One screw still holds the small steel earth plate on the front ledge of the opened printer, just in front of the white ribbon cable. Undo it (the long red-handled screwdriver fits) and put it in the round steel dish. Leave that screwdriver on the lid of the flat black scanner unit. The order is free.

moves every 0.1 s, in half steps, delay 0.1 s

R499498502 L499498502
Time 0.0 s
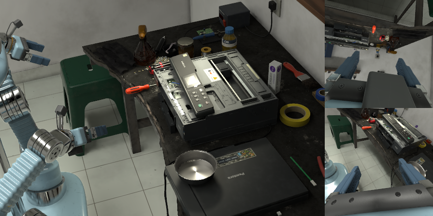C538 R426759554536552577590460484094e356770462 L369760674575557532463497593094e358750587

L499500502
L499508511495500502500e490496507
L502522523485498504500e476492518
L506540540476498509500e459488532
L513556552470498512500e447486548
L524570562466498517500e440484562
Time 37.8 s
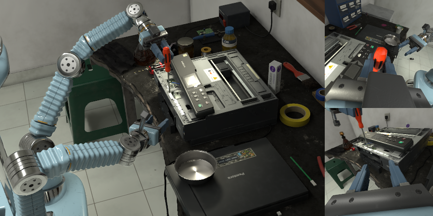C538 R476784596540524588591500458048e387747503 L486756648547539421414500449027e392768667

L497504496
hold
hold
L498498499
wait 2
L498506499500490500500
L499512502500476500500
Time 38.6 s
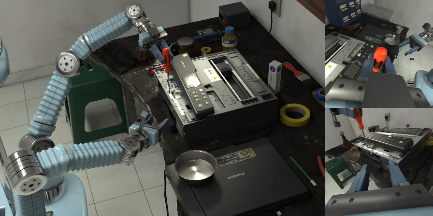C538 R476784596540524588591500458048e387747503 L486756648547539421414500449027e391767667

L501512503499456502500
L504512502500438504500
L506512501501418507500
L504512502503408508500
L502512505501414507500
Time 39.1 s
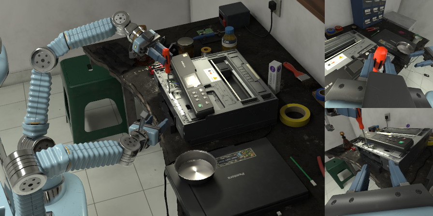C538 R476784596540524588591500458048e387746504 L486756648575536445441501419027e368754658

L497512505499428506500
L497510505497440505500
L496510503499446506500
L498510504497450505500
L498512504497452505500
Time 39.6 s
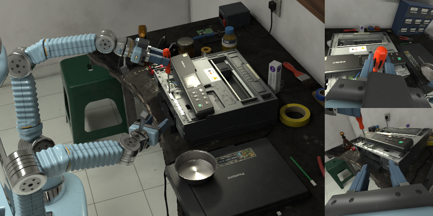C538 R476784596540524588591500458048e387746504 L487757649593537499498501400027e353747645

L498512504496454505500
L498512504495454506500
L497512505495446506500
L497512505494438504500
L497512505493430501500
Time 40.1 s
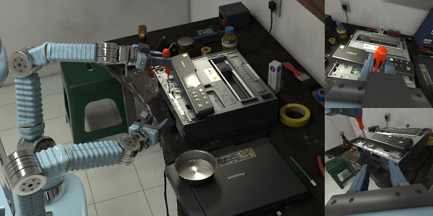C538 R476783596541524588591500458048e387746503 L486757649586537535537502407026e360749649

L497512505496428500500
L498512504497428501500e648542472
L498512504496428503500e634540445
L498512504497438501500e601530435
L499510502497454501500e566518438
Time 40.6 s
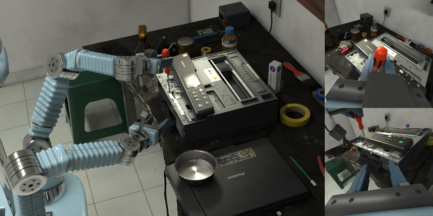C538 R476784596541524588591500458048e387747503 L486757650552537577583500444026e393758649

L500496504497474501500e533506453
L502480505496492503500
L503476504496532500500e441470519
L499480497499572497500
L497488496498596499500
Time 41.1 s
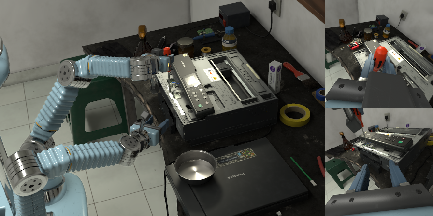C538 R477784596540524588591500458048e387747503 L487755650540539583590501456026e398758640

L501492494499602502500
L504492495499596502500
L503492495498586499500
L500490496498570499500
L498490495499558497500
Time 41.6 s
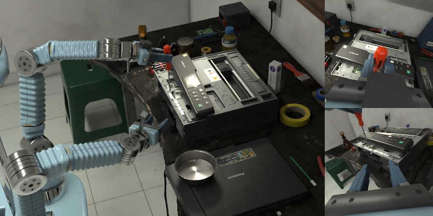C538 R476783596540524588591500458048e387746503 L487754650587540529532501405026e361749648

L498492495499554497500
L497494496499552497500
L496494498501552498500
L495500496501558498500
L495502496500576500500
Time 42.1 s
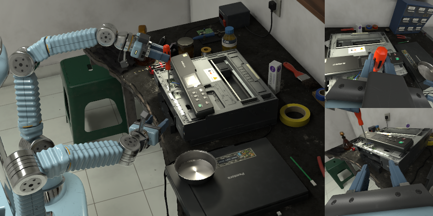C538 R476784596540524588591500458048e387746503 L487753649591540487486500401026e356748648

L494504495498594499500
L493502497499594497500
L494500495499582497500
L494498493498568499500
L496504494500544500500
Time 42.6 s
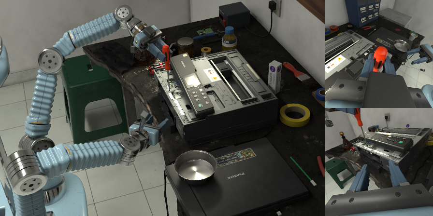C538 R476784596541524588591500458048e387747503 L486754648561539431425500434026e380759663

L497510496
L495504496500504500500
L496502498
hold
L498498499
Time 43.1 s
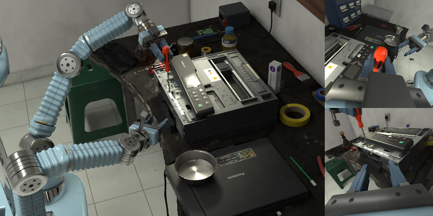C538 R476784596541524588591500458048e387747503 L486755648547538420414500449026e392767666

hold
L499500497
L498506499
L498508499
hold
hold
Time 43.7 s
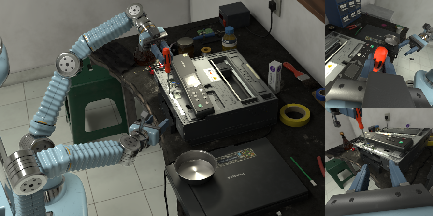C538 R476784596540524588591500458048e387747503 L486757648547538420414500449026e391766666

hold
L498504499500490500500
L498508499500476500500
L500508500502454501500
L504508502501436503500
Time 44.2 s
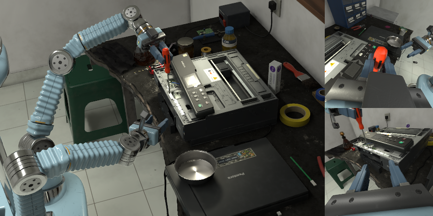C538 R476783596540524588591500458048e387746503 L486757648556537426420501440026e385763666

L504508502502418505500
L504508502502410505500
L501508503502416505500
L500508504500428504500
L497506505498440504500
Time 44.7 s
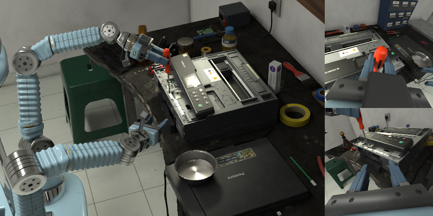C538 R476784596540524588591500458048e387746504 L487757648590538477474501403025e358749650

L498506504498448504500
L498506504498452504500
L498506504498454504500
L498506504496454503500
L498508504496452503500
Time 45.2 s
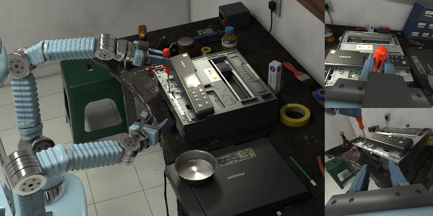C538 R476784596541524588591500458048e387746504 L487757649591538516516502401025e354747645

L498508504496444503500e568520543
L498508504497436501500
L497508505496428500500
L498508504496424500500
L496508503496424500500
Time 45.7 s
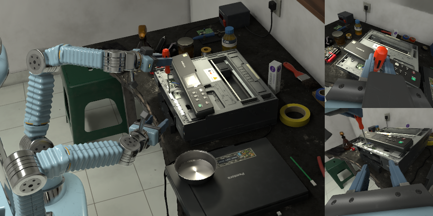C538 R476784596541524588591500458048e387747503 L486757650572538559563501422024e372752653

L496508503496428498500
L497508501498440499500
L499504502498456499500e567520445
L500492504498476499500
L500480504498498499500e497492479
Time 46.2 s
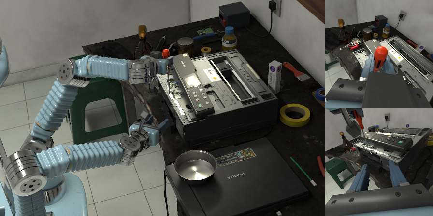C538 R476784596541524588591500458048e387747503 L486757650535538586592501462024e400760642

L501476503498536499500
L499482497498574499500
L499490497498596499500
L501492494497600501500
L503492493499592502500
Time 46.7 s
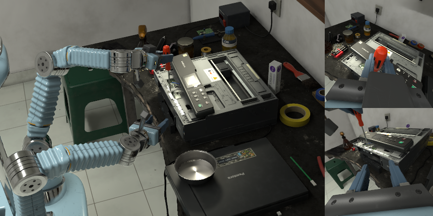C538 R476783596540524588591500458048e387747503 L487754650570539560565500424024e381753649

L503492493499582502500
L501492494498570499500
L498490495499560497500
L497492496499554497500
L497494496501552498500
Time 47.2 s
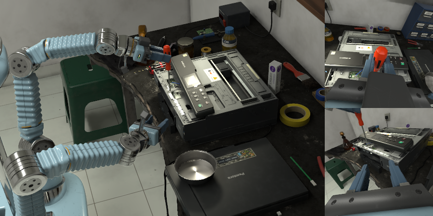C538 R476784596540524588591500458048e387747503 L487753649591540507508500400024e356748647

L497496496499554497500
L497498496500560500500
L495502496500580500500
L494502495499598497500
L494500495497594496500
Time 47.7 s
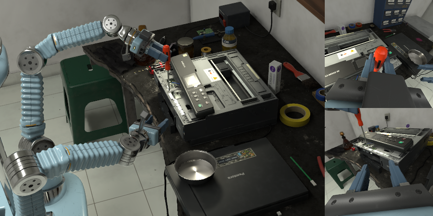C538 R476784596541524588591500458048e387747503 L487754649581540458454500411024e362750653

L494498495499580497500
L493500492500564500500
L495506496500542500500
L497510496
hold
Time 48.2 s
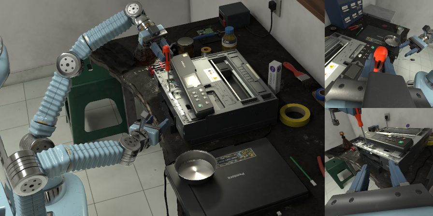C538 R477784596541524588591500458048e387747503 L486755648547538421414500449024e391767666

hold
hold
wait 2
L498504499
L498510499
hold
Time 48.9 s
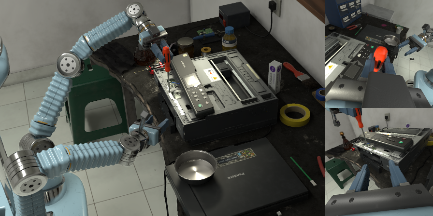C538 R476784596540524588591500458048e387747503 L486756648547539421414500449024e392767666

hold
hold
L498504499500490500500
L498508499500476500500
L500508500500454500500
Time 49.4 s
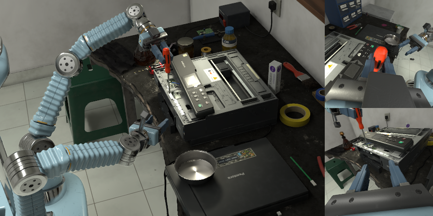C538 R476784596540524588591500458048e387747503 L486757648548538421415500448024e389766667

L503508499500436504500
L504508500502420505500
L504508502502412505500
L503508504500416504500
L500508504500426504500
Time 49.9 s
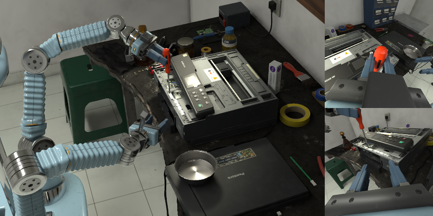C538 R476784596540524588591500458048e387747503 L487757648583538458455501411024e362751654

L498508504498438504500
L496508503498446504500
L498508504497452505500
L498508504497454505500
L498508504496454505500
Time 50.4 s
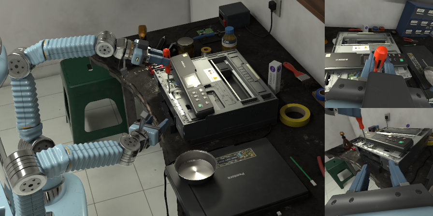C538 R476784596540524588591500458048e387747503 L487757649593537506506502400024e354747645

L498508504496450505500
L498508504496444505500e574522554
L496508505495436502500e607534559
L495508506494430499500
L496508503496426500500
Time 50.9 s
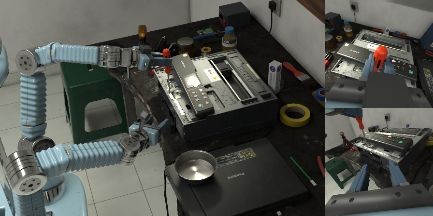C538 R476784596541524588591500458048e387746503 L486757649581538545548502412024e366751652

L497508501496426500500
L497508501498428499500
L496508503498440499500e594526436
L499506502498456499500e561516440
L500494504496476498500
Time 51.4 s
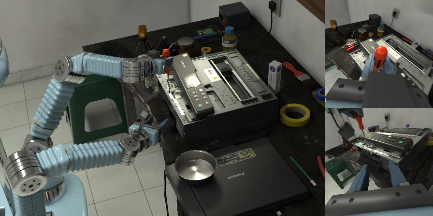C538 R476784596541524588591500458048e387747503 L486757650542538582589501454024e398759644

L500480504498496499500e498494475
L501476503498536499500e430466522
L499482497498576499500
L499490497498598499500
L503494495497602501500
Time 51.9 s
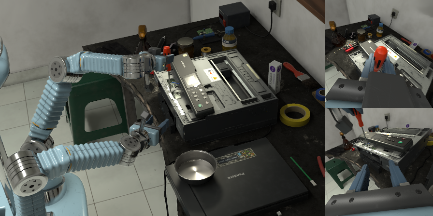C538 R476783596540524588591500458048e388747503 L487754650553538575582501442024e389754645

L503492493499594502500
L501490494498582499500
L500490496498570499500
L498490495499560497500
L498492495501556498500
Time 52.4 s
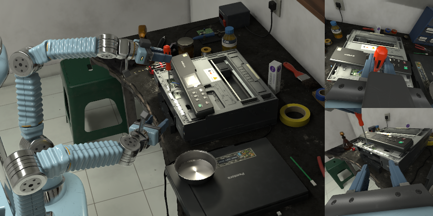C538 R476783596540524588591500458048e387746503 L487754649590540519521500402024e357748647

L497494496501552498500
L496496498499552497500
L497500496498560499500
L495502496500580500500
L494502495501598498500
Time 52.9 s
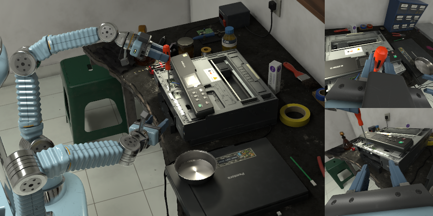C538 R476784596540524588591500458048e387746503 L487754649589540476474500403024e358749650

L492500494499594497500
L492498494499580497500
L494500493498564499500
L495506496498540499500
L497510496
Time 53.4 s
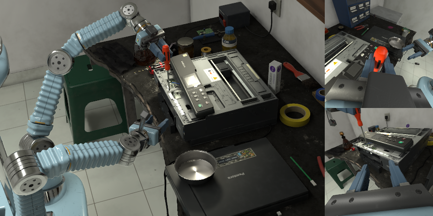C538 R476784596541524588591500458048e387746503 L486754648553539424418501443024e387763665

hold
hold
hold
L500502500
L499504502
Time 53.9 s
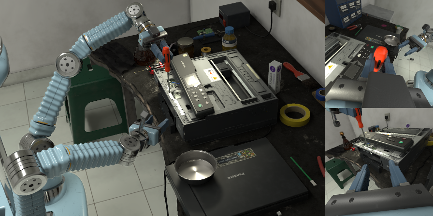C538 R476784596540524588591500458048e387746503 L486756648547538421414500449024e391766666

L499506502
L498504499
hold
L498500499502500501500
hold
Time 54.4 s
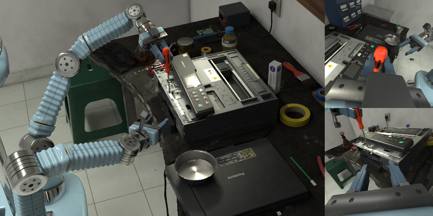C538 R476784596540524588591500458048e387746503 L486757648547538421414500449024e390766666

hold
L498504499502490501500
L498508499502476501500
L500508500502454501500
L503508499501434503500
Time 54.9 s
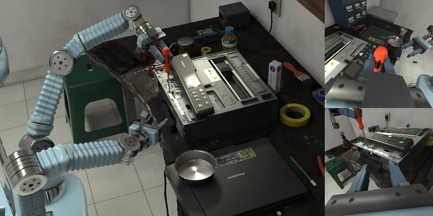C538 R476783596540524588591500458048e387746503 L486757648556537426420501440024e385763665

L504508500502418505500
L504508502502412505500
L501508503500418504500
L498508504498430504500
L498508504498442504500
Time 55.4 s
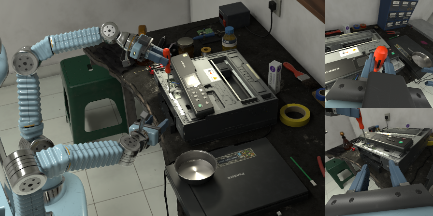C538 R476784596540524588591500458048e387746504 L487757648590538476474501403024e358749650

L499508502498448504500
L499508502498454504500
L498508504497454505500
L498508504496454505500
L498508504496450505500
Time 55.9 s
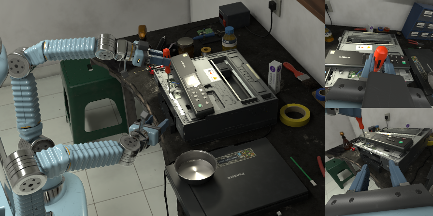C538 R476784596540524588591500458048e387746504 L487757649591538515516502401024e354747645

L496510503496444503500
L496510503496436503500e597526543
L497510505495430502500
L497510505494422499500
L498508504496422498500
